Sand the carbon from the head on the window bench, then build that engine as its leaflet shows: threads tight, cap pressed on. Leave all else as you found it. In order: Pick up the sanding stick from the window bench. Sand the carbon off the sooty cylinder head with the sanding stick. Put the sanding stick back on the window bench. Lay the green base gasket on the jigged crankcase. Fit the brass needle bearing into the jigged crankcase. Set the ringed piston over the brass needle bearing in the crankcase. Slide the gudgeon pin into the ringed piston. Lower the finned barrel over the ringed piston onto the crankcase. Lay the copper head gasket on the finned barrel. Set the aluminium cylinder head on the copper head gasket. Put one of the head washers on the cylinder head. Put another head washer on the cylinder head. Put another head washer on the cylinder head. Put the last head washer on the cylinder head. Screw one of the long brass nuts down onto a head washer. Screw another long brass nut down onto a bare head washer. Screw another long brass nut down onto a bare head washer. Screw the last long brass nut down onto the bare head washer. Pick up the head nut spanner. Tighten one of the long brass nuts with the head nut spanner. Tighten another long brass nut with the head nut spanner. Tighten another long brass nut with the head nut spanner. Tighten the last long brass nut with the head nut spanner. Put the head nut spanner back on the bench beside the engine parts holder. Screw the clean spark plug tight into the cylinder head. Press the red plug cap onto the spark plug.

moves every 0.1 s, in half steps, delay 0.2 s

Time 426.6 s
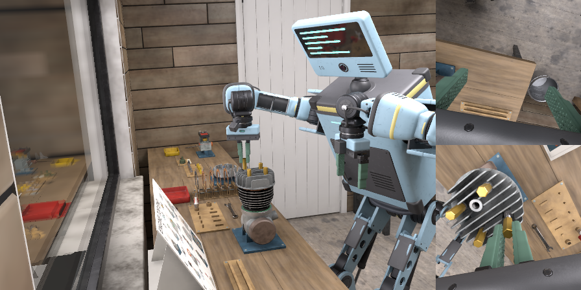C513 R519592592500600499402500520012e521543669 L591593524501600501520500402110e648554474

R500512500
R500522500e499504498
R500522500
R500514500
R500508500
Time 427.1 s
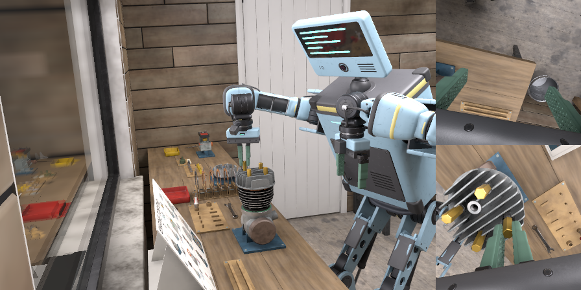C513 R519595592500600500402500520012e521544669 L591593524501600501520500402110e648554474

R500502500501508502500
R500502500501546502500
R500502500500586500500e503490500
R500502500500606500500
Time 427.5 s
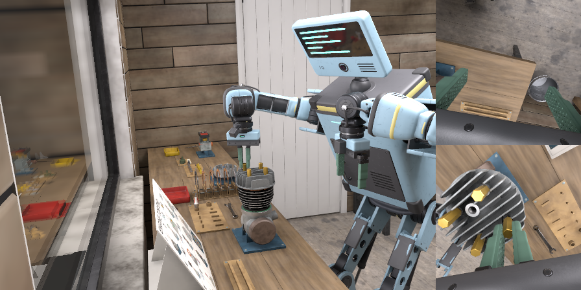C513 R519597592500600500404500527012e521544669 L591593524501600501520500402110e648554474

R500502500500610500500e504484499
R500502500500610500500
R500502500500608500500e503488498
R500502500500610500500
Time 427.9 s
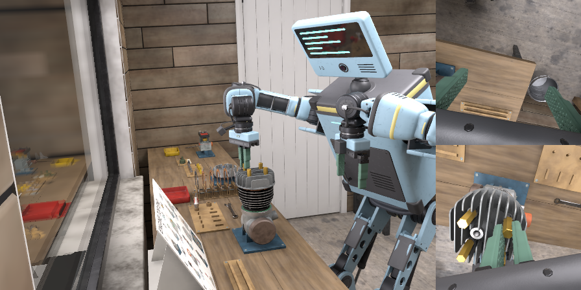C513 R519597592500600499451500587012e522542669 L591593524501600501520500402110e648554474

R500502500502608499500e505482494
R500502500502608499500
R500502500500608500500e506482498
R500502500500610500500
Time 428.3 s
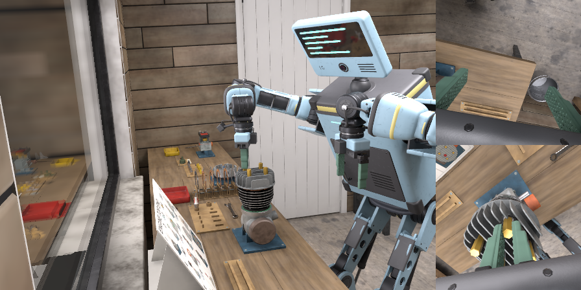C513 R519597592500600500531500595012e523538669 L591593524501600501520500402110e648554474

R500502500500610500500
R500502500500610500500e506482495
R500502500500608500500
R501502502500608500500e508480497
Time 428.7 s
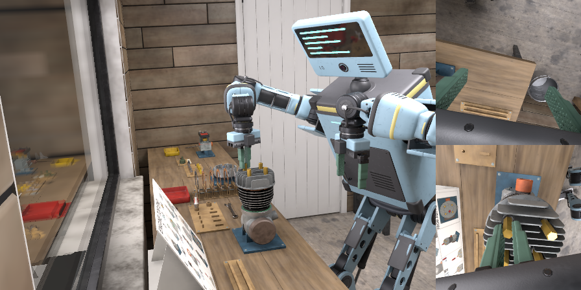C513 R519597592500600499591501541012e524535669 L591593524501600501520500402110e648554474

R501502502500608500500
R501502502500610500500e510478493
R501502502500608500500
R501502502500610500500
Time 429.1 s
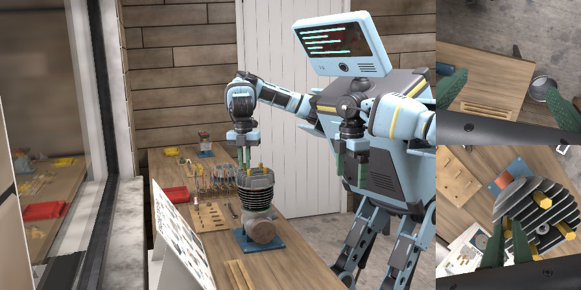C513 R519597592499600500592500460012e525531668 L591593524501600501520500402110e648554474

R501502502500610500500e510480493
R503502500500608500500e513474490
R502502499500608500500
R502502499500610500500e514474492
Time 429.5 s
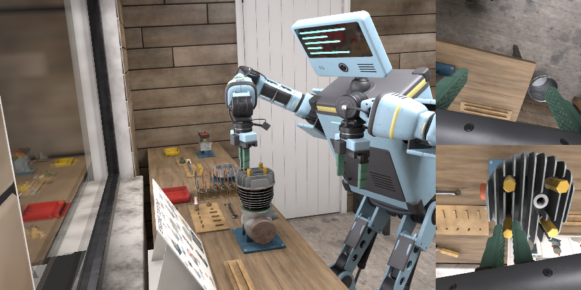C513 R519597592499600500532500405012e527526667 L591593524501600501520500402110e648554474

R502502499500608500500
R502502499500606500500e506490498
R502502499500606500500
R502502499500606500500
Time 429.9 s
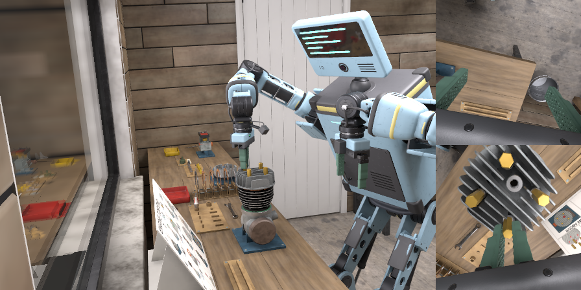C513 R519597592499600500452500412012e530521665 L591593524501600501520500402110e648554474

R502502499500602500500
R502502499500568500500e512482493
R500502500500526500500
hold
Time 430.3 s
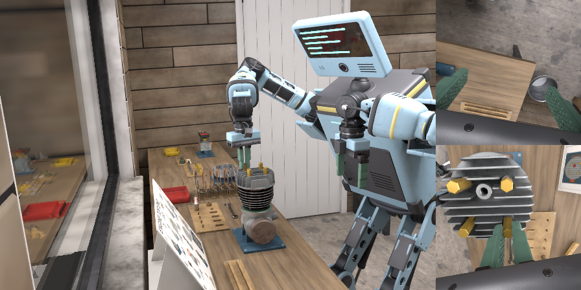C513 R519597592500600500405500469012e532519664 L591593524501600501520500402110e648554474

hold
R502502499500498500510
R502502499500498500509
hold
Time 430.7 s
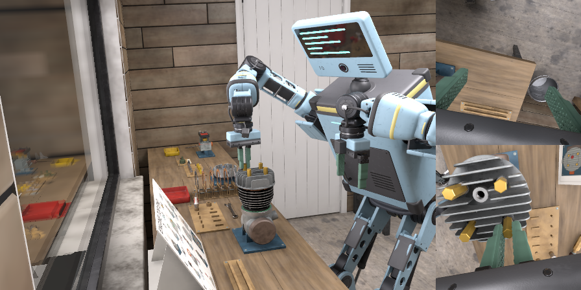C513 R519597592500600500403500474012e533517663 L591593524501600501520500402110e648554474

R499498498
R500498500500494500500
R502500499500456500500e473542521
R500502500500412500500e455578530
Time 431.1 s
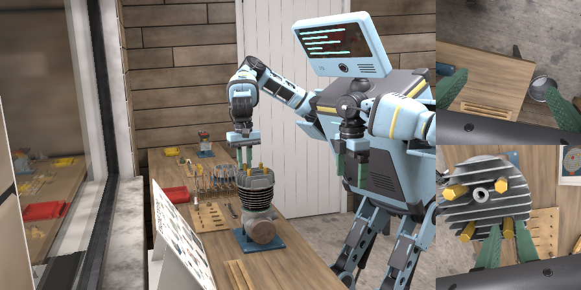C513 R519597592500600500404500473021e533517663 L591593524501600501520500402110e648554474

R496502501500392500500
R498500501500386500500
R502498499500386500500
R502500499500386500500e491522504
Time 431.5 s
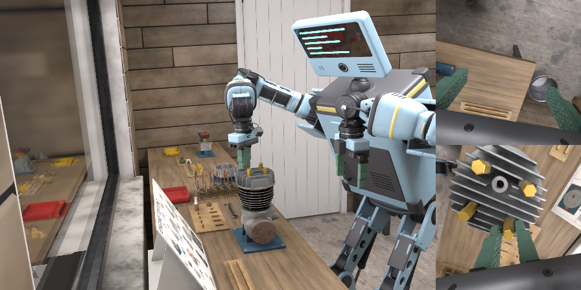C513 R519597592499600500440500420021e526528667 L591593524501600501520500402110e648554474

R500500500500386500500
R498500501500386500500e494516502
R500502500502384499500 L500500500
R500500500500384500500
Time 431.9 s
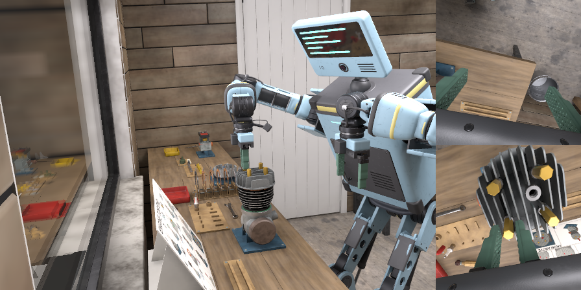C513 R519597592499600500523500403021e524534668 L591593524501600501520500402110e648554474

R500500500500386500500e495514504
R500500500500386500500
R500500500500386500500
R500500500500386500500e496514501
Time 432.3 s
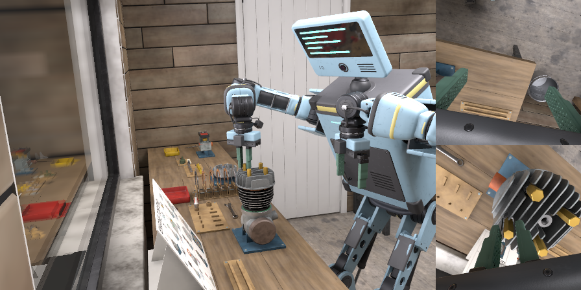C513 R519597592499600500590500456021e523538669 L591593524501600501520500402110e648554474

R500500500502386499500
R500500500500386500500e497510500
R500502500500386500500
R500498500500386500500
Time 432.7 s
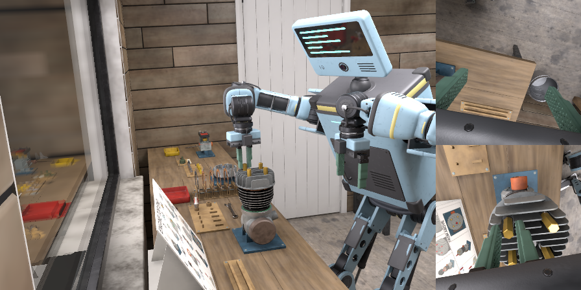C513 R519597592500600500592500540021e522541669 L591593524501600501520500402110e648554474

R500500500500384500500e497512500
R500502500500386500500
R500500500500386500500e498508501
R500500500500384500500
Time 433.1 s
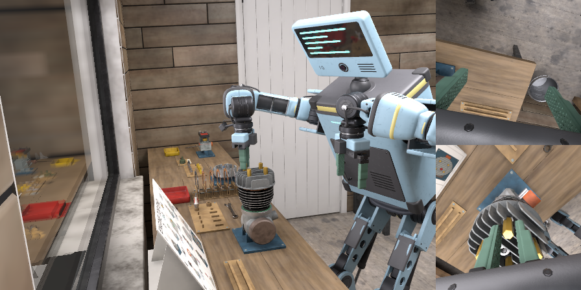C513 R519597592500600500529500596021e521544669 L591593524501600501520500402110e648554474

R500500500500386500500
R500498500500390500500e498506501
R500500500499428498500
R500500500500474500500
